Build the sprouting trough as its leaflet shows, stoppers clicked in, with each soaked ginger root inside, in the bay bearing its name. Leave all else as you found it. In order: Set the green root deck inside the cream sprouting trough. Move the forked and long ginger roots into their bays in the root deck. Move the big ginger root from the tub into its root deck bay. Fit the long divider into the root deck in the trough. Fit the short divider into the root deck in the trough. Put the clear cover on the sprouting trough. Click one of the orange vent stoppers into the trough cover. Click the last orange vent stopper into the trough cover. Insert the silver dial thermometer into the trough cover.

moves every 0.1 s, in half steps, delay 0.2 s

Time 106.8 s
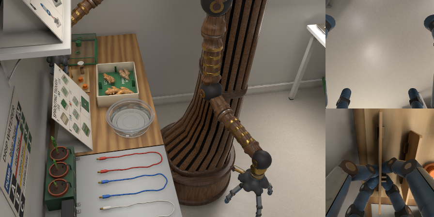C545 R354833652493600499582505444007t500489675i516497678m497515678r490498674e437713703 L613864463500600500479500598196t500610679i610500679m500390679r390500679e568776555

R500478503e492484507
R503458502500498500500i460506469m506459468r534502472e491472518
R507442501500492500500e492466529
R518432499498484499500
R538424497500476497500i460507469m507459468
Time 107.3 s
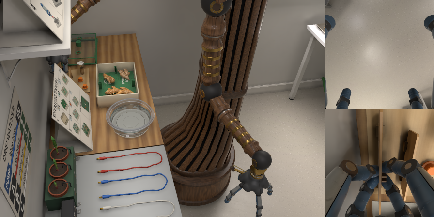C545 R354827652493600499583506445007t500489675i516497678m498516678r490498674e436708708 L613864463500600500479500598196t500610679i610500679m500390679r390500679e568776555

R555420492501468496500
R569426491502464497500e501450554
R574432490501464496500t500523483i460508469m508459468r533501473e503448551
R578436488501464496500
R582440486501464496500i460507468m507459467r533502473
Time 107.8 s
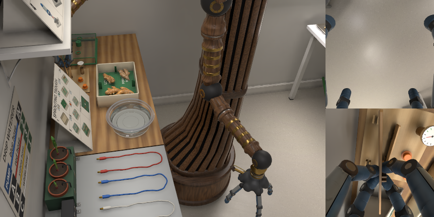C545 R365809650493600498594506466007t500489675i516497678m498516678r490498674e436698721 L613864464500600500479500598196t500610679i610500679m500390679r390500679e568776555

R587446487502464494500
R588450488502464494500m508459467e504464527
R591456485502464497500i460508468r532501474e504464524
R594460485502464497500r533502473e502468517
R596466485504464495500e501476511
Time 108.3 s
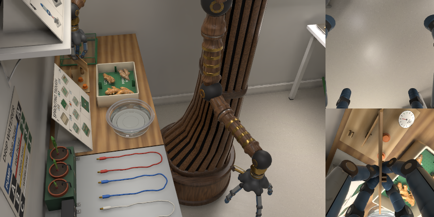C545 R390792646496600498600504503007t500489675i516498678m498516678r490498674e439684735 L613864464500600500479500598196t500610679i610500679m500390679r390500679e568776555

R596472485504464495500e501480508
R599484484502464497500e497480500
R599498484502464497500
R598514483502464497500
R592532486502464497500
